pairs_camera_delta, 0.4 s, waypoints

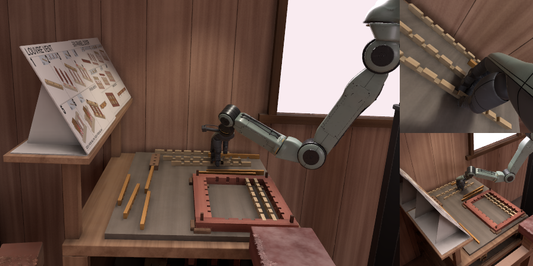R 74 121 1707, -5 97 26, -10 -26 96, 8, tips 19 42 150, 31 69 151, 8 69 151, -13 49 80. Base. Camera 592, 5 -97 -26

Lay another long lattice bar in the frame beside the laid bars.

position x=+1 y=-7 z=-3 rotation rx=+0.0 ry=-0.2 rz=-0.1 grip=-8 thumb thumb_x=+1 thumb_y=+13 thumb_z=-5 index index_x=-1 index_y=-3 index_z=-2 middle middle_x=+0 middle_y=-4 middle_z=-3 ring ring_x=+0 ring_y=+0 ring_z=-3 | base forward=+0 left=+0 turn_left=+0.0
